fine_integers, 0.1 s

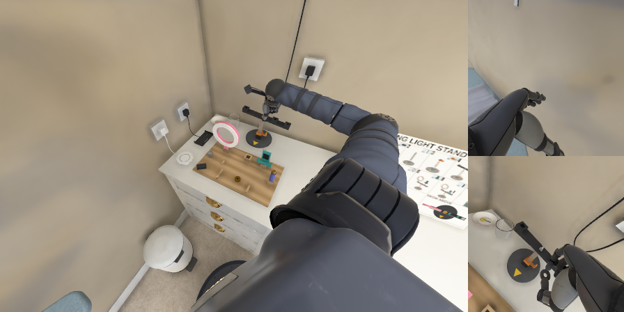R 483 -591 245, 5 4 -100, 52 -85 -1, 9, tips 17 30 107, 18 63 108, 6 44 64, -10 42 57, -22 41 52. L 427 501 429, 76 -21 -61, -26 -97 0, 96, tips 15 12 123, 21 -106 124, 4 -106 125, -13 -107 122, -28 -104 102. Base. Head -42 49. Camera 108 -51 705, 48 -43 -76, -67 -74 0
48278,-59074,24492,-30015,-8452,-875,871,1662,2981,10654,1770,6263,10830,613,4440,6397,-1005,4200,5742,-2161,4102,5211,42744,50112,42906,26994,-3605,13190,9600,1501,1201,12308,2110,-10566,12423,399,-10620,12530,-1255,-10690,12154,-2815,-10437,10222,0,0,0,-7316,8628

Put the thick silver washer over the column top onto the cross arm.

51032,-62336,24681,-30364,-7280,-1077,0,1603,3180,10462,1874,5668,10573,613,4441,6388,-1015,4217,5730,-2124,4103,5197,42772,50040,42905,26994,-3612,13184,9600,1499,1195,12310,2112,-10563,12425,399,-10616,12531,-1257,-10692,12153,-2816,-10435,10224,-1,-6,0,-7315,8627
